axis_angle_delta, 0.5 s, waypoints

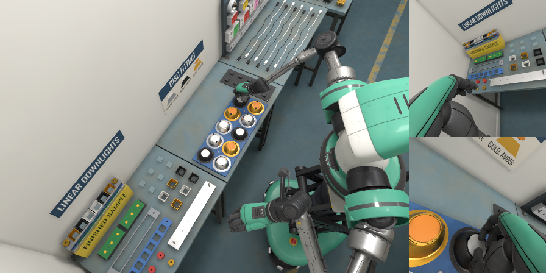R 392 -515 30, 1 -1 -100, 71 -70 1, 5, tips 17 34 102, 18 63 104, 6 43 71, -10 41 63, -21 40 57. L 409 223 387, 0 0 -100, -100 0 0, 96, tips 15 12 123, 21 -106 124, 4 -106 125, -13 -107 122, -28 -104 102. Base. Camera 488 451 1318, 7 -49 -87, -100 -2 -7

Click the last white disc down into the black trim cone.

right position: -0.3 -0.3 3.8; rotation: 0.34 0.94 0.03 1.4; gripper: 2.8; thumb: -0.2 -1.9 1.2; index: -0.3 1.7 1.2; middle: 0.0 0.0 0.3; ring: 0.0 0.0 0.1; little: 0.0 0.0 0.1
left position: 0.3 -0.3 0.0; rotation: 0.74 0.67 -0.02 0.2
base: 0.0 0.0 0.0
